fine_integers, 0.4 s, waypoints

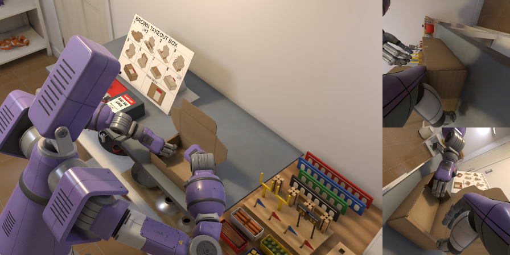R 502 -104 117, 50 2 -87, 8 99 7, 29, tips 15 25 124, 21 69 125, 4 69 125, -12 69 122. L 509 108 24, 75 1 -67, -2 100 -1, 32, tips 15 -25 124, 21 -73 125, 4 -72 125, -12 -71 122. Base. Camera -172 -847 1272, 46 55 -69, 77 -63 1
50187,-10393,11658,1282,26170,689,2900,1508,2519,12439,2081,6924,12542,419,6914,12531,-1199,6915,12168,50875,10776,2426,-227,22989,-1,3212,1531,-2546,12409,2073,-7330,12507,426,-7186,12499,-1245,-7101,12157,0,0,0

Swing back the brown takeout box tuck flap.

50235,-9225,16467,4934,27187,2281,2927,1527,2552,12460,2094,6890,12552,416,6844,12526,-1201,6909,12171,52120,9815,1964,-215,22740,38,2931,1477,-2491,12457,2073,-6926,12507,424,-6896,12504,-1246,-6960,12160,9,-9,-5
